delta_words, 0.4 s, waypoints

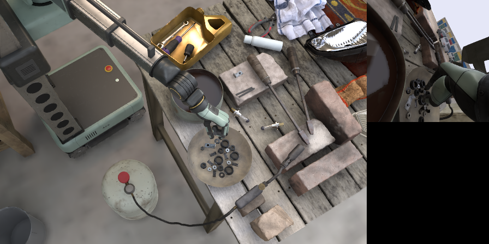R 127 1119 424, 3 87 -48, 99 -10 -14, 5, tips 15 33 124, 16 62 125, 7 43 74, -10 40 66. Camera 2093, 1 92 39, 100 -1 0

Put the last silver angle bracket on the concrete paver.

R down 50 near 12 open 1t501501500i500500500m500500499r500500499
